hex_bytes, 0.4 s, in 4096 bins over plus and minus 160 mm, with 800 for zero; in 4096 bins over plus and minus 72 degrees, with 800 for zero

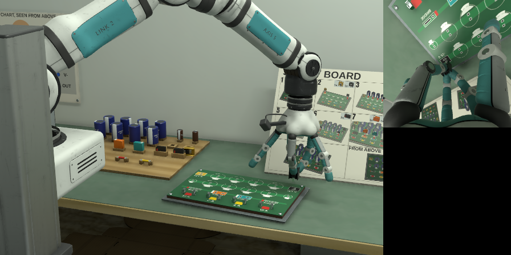R 247 539 1399, -4 100 -5, 43 7 90, 5, tips 0 -12 146, 100 -32 140, 5 8 146, -6 8 146, -89 -29 145. Base. Camera 607, 0 30 96, 100 1 0

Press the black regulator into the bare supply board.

7C67EF87C800800800FFF8008008008008008008127FC8007F97FB7ED800800800800800800
